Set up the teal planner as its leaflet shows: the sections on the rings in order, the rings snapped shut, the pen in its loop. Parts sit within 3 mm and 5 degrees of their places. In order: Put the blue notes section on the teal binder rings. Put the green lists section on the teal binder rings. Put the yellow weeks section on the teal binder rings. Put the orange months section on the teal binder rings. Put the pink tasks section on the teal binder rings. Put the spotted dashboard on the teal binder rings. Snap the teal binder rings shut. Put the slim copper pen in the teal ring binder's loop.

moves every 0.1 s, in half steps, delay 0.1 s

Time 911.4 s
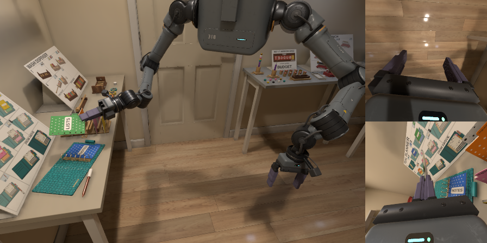C534 R397614419421509440475586545002e452598535 L594659377489599489401489500094e661574426

R524544481484530479500
R519544485484530479500
R517542488485528481500
R513538493485526481500
R508534497488520486500
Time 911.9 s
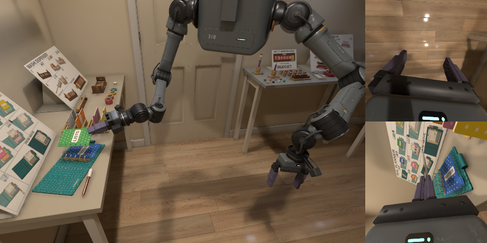C534 R403626414410518461504594534002e471606514 L594659377489599489401489500094e661574426

R504526498496510493500
R499518501
R499510501
hold
hold
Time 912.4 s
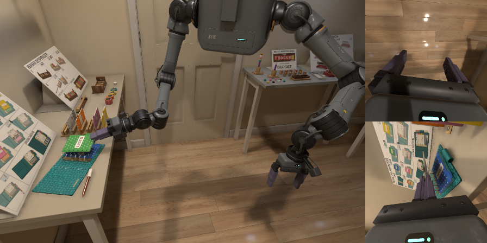C534 R404632414408522469513595529002e476607508 L594659377489599489401489500094e661574426

hold
hold
R497502500
R497506500
R500508500
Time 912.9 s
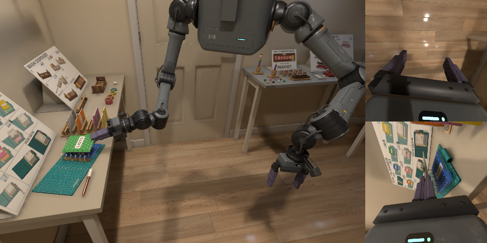C534 R404632413408522469513595529002e476607508 L594659377489599489401489500094e661574426

R500508500
R500512500503500500500
R500512500506500500500
R499512499
R499514499503500500500
